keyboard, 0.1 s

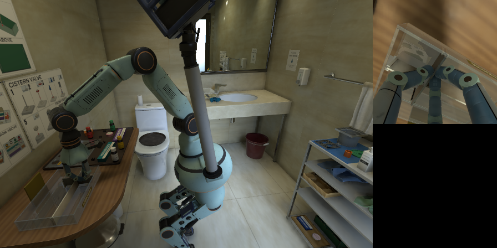R -420 470 554, -1 100 3, 14 3 -99, 2, tips 0 -11 148, 6 5 147, -7 5 147. Base. Camera 516, -1 41 91, 100 2 0

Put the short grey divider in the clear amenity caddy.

> z9 thumb 0 -5 0 index 5 3 0 middle -4 3 0
